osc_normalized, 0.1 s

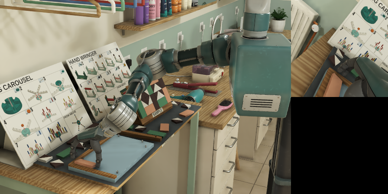R 575 27 929, 15 -4 -99, 93 -33 15, 79, tips 15 -1 124, 24 93 125, 7 94 126, -10 40 65, -22 39 58. Base. Camera 245 1249 1609, 10 -93 -34, -99 -11 1

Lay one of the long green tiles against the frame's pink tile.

[0.000, 0.000, 0.000, 0.000, 0.000, 0.000, -0.65, 0.000, 0.000, 0.000, 0.000, 0.000, 0.000, 0.000, 0.000, 0.000, 0.000, 0.000, 0.000, 0.000, 0.000, 0.000, 0.000, 0.000, 0.000]
